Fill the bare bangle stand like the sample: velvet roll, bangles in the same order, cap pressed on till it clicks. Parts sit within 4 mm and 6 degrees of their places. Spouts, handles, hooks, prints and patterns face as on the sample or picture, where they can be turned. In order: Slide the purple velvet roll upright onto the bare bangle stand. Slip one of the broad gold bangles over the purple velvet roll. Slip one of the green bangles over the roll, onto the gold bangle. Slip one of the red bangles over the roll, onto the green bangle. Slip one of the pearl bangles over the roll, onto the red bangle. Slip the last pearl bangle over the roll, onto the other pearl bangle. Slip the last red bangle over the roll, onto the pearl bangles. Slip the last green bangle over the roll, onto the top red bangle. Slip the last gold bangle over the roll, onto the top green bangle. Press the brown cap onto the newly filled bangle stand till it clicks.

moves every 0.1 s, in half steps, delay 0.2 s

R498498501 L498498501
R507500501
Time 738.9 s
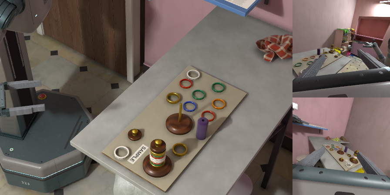C546 R413813551597507525526490404128e308862585 L491799688496507400405468502128e452791830

R523502501501500502492
R553506502500500504500
R586512505499500507488
R612518507498500510500
R628522507498500513494
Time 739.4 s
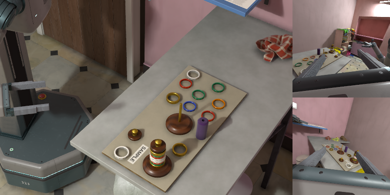C546 R420814551596509525526491404114e311862581 L491799689496507400405468502128e452791830

R635524508497500515500
R638528509497502515493
R637530507496502518500
R637534507496502518494
R637534507495502521500
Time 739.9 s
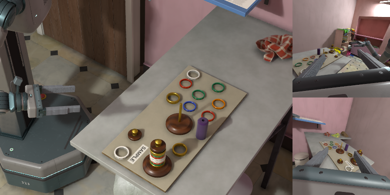C546 R448820552595519525527492404101e324858564 L491799688496507400405468502128e452791830

R636538505496500522493
R636538505496500522500e618462424
R635540504497502524494e627464436
R634540506497502524500e635466447
R634538506495502525491e642468457
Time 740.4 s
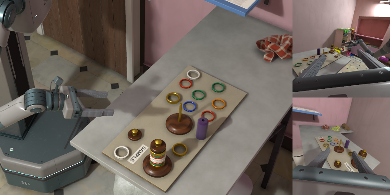C546 R477828553591534525529494404082e346851547 L491799688496507400405468502128e452790830

R633538505495502525500e650470471
R635536504495502525500e655474486
R635534504496500522500e658474501
R636532505496500522500e660474513
R636530505496500522500e660472525
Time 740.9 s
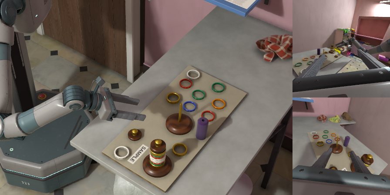C546 R503835554584549524529497404073e370846541 L491799688496507400405468502128e452791830

R637528507496502522500
R637526507497502520500
R635524508496500518500
R624524505496500514500
R609522506497500511500
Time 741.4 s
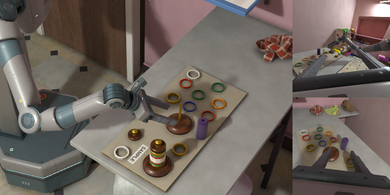C546 R534843554575563523530499404073e408838547 L491799688496507400405468502128e452791830

R580522506
R552520504500502504500
R526516502499502503500
hold
hold
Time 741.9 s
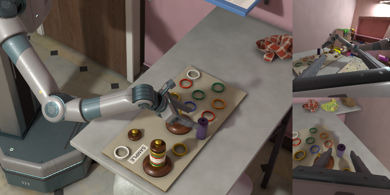C546 R551847555571567522530500404073e424831554 L491799689496507400405468502128e452790830

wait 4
R496496500
hold
hold
hold
R499500498
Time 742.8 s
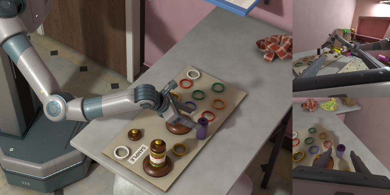C546 R551848555571567522529500404073e424831554 L491799689496507400405468502128e452790830

R506512503
R517524507
R529542512
R539552514
R540556515e536506542
R537550514
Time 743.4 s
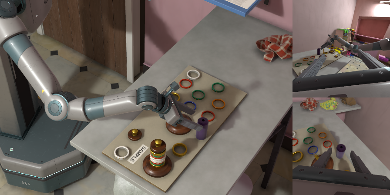C546 R555852556571567522529500404073e427832557 L491799689496507400405468502128e452790830

R529542512
R523534509
R516524505
R511514503
hold
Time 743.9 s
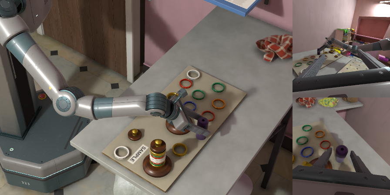C546 R561862559571567522529500404073e432833562 L491799689496507400405468502128e452790830

R500502500
hold
R497498499502500499464
hold
hold
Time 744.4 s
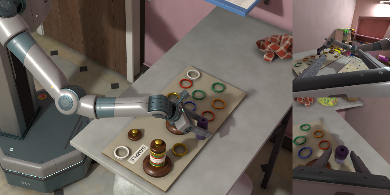C546 R563864559571567522529500404073e433832564 L491799689496507400405468502128e452790830

hold
hold
hold
hold
hold
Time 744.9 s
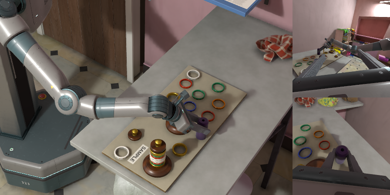C546 R563864559571567522529501404042e433832564 L491799689496507400405468502128e452790830

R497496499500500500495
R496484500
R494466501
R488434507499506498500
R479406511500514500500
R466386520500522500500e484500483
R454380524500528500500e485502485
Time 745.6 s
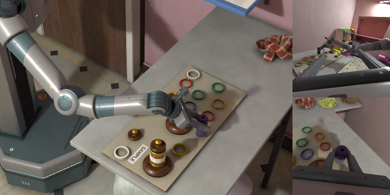C546 R562856560572567520526500404042e432832561 L491799689496507400405468502128e452790830

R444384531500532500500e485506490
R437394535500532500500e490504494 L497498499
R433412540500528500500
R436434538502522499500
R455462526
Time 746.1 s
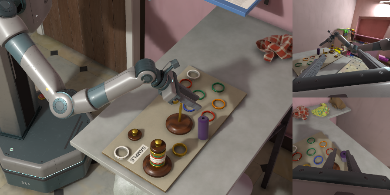C546 R551833566574567504505500400037e428833559 L491799689496507400405468502128e452790830

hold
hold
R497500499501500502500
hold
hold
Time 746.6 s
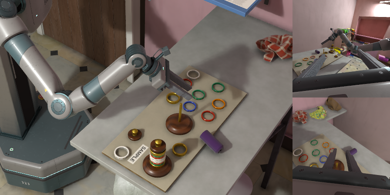C546 R546828570575567500499500400037e427833558 L491799689496507400405468502128e452790830

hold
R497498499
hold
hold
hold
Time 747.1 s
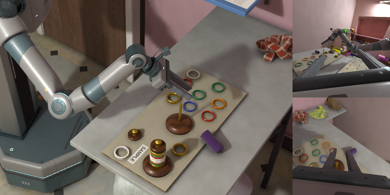C546 R546828570574567500500500400037e428833558 L491799689496507400405468502128e452790830

hold
R506506490503506501521
R518518482505512502526
R530532471509524504500
R537540463513532507500
R538544460515540508500
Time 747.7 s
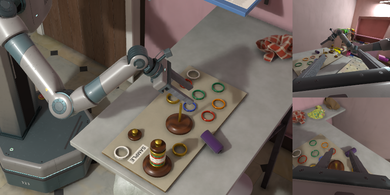C546 R547830568574567498496502400063e428833559 L491799689496507400405468502128e452790830

R537544463515542508500e536486531
R533544464515544508500e536476522
R532542465516544510500e534466514
R529540465516544510500e538460512
R527542465516544510500e539458514
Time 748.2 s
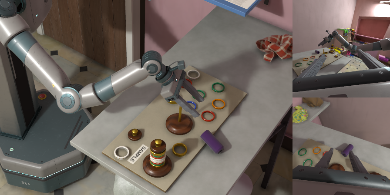C546 R556840560567573486468512406063e435831565 L491799689496507400405468502128e452790830

R528544467516544510500e540456520
R526546468515544508500e542452521
R526552468515544508500e544446524
R526558468515542508500e548440527
R527564470514536506500e548442531
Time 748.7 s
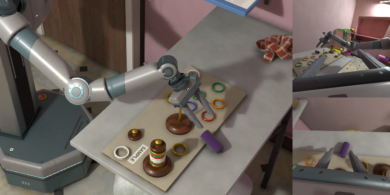C546 R563851553554580475436520425063e444821568 L491799689496507400405468502128e452790830

R524566472512528505500e544446533
R518556479e534460530
R510540485503508501500e523474522
hold
R498508496
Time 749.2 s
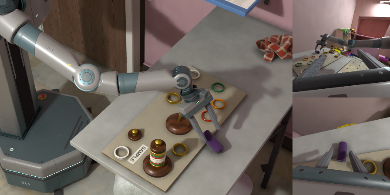C546 R568864548546584471423522440063e451811573 L491799689496507400405468502128e452790830

hold
hold
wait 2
R501508497
R504520495499498503500
R507530496497498504500e529476534
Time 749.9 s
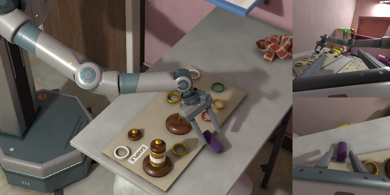C546 R568865547546584471423522440063e452811573 L491799689496507400405468502128e452790830

R509536495496498505500
R506532495497500504500
R504528495
R500520496
R496512497
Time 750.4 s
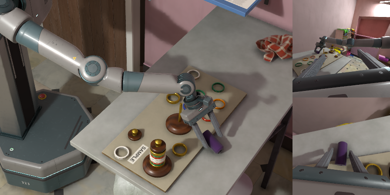C546 R571872546544585470423519439063e457807581 L491799689496507400405468502128e452790830

R495506498
hold
hold
R494498501500500500474
hold
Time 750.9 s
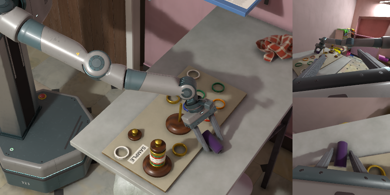C546 R571874546544585470423519439063e458806583 L491799689496507400405468502128e452790830

hold
hold
R493494499
R490484498
R485468497
R469454493499500498500
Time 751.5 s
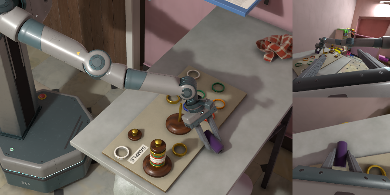C546 R571874546544585470423519439042e458806583 L491799689496507400405468502128e452790830

R451444489497502499500
R434442487498506501500
R410442488495512503500
R391448494493518504500
R375456502488522504500
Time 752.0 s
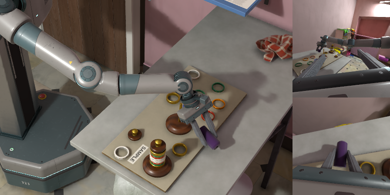C546 R564865544543584468421518441042e447811566 L491799689496507400405468502128e452790830

R368464515487528505500e441516439
R367472531483532507500e458494450
R371480547484534508500e477468460
R378492564484534508500e496456475
R388500579484534508500e515450494
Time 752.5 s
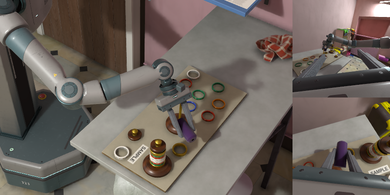C546 R539857547535581453412511454042e434813552 L491799689496507400405468502128e452790830

R399508591484532508500e536452517
R411514601486530507500e550454535
R427524606488526507500e560456550
R440534606489522506500e563462560
R458544597e558466560
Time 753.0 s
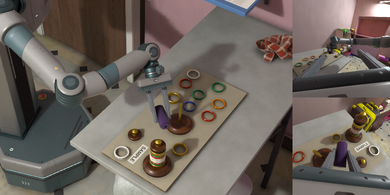C546 R518858565519577438404503474042e440804554 L491799689496507400405468502128e452790830

R472550580e548474554
R483552554e535480540
R488550533e525484530
R494538514e517486520
R497526506e513490516
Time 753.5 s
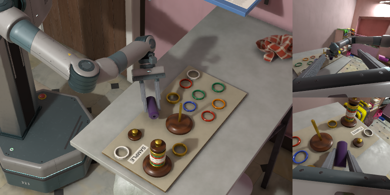C546 R511867582513574434402500481042e448799562 L491799689496507400405468502128e452790830

R498514501e506496508
Re505496506
hold
R497498499
hold
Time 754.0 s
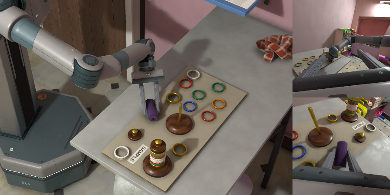C546 R510873584512574434402500481042e450797565 L491799689496507400405468502128e452790830

R497498499500500500513
hold
hold
hold
hold
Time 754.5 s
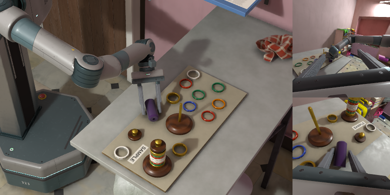C546 R510873584512574434402500481055e451796565 L491799689496507400405468502128e452790830

R497500499507500501500
R497500499520500503500
R497500499532500506500
R498500496539500506500
R497500499545500508500
